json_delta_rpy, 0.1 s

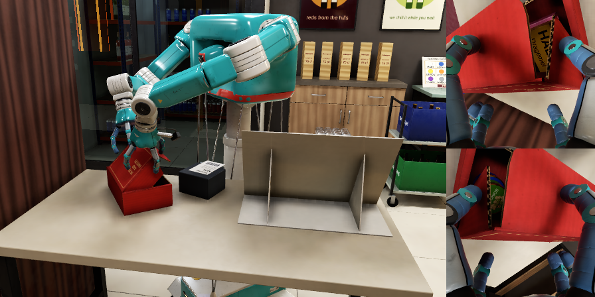R 458 51 151, -2 43 -90, 40 83 38, 101, tips 0 -57 123, 58 0 123, 0 57 123, -57 0 123. L 470 182 151, -9 -42 -90, -24 89 -39, 102, tips 0 57 124, 59 0 123, 0 -58 123, -57 0 123. Base. Camera 837 1210 535, -51 -80 -31, -85 53 1

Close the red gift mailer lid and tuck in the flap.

{"right": {"position": {"x": -4.1, "y": -3.4, "z": -3.4}, "rotation": {"roll": 3.8, "pitch": -3.5, "yaw": -2.0}, "grip": 0.79}, "left": {"position": {"x": -2.5, "y": 1.0, "z": -2.0}, "rotation": {"roll": -0.8, "pitch": -3.0, "yaw": -1.0}, "grip": 0.79, "index": {"index_x": -1.2, "index_y": 0.0, "index_z": -0.2}}}
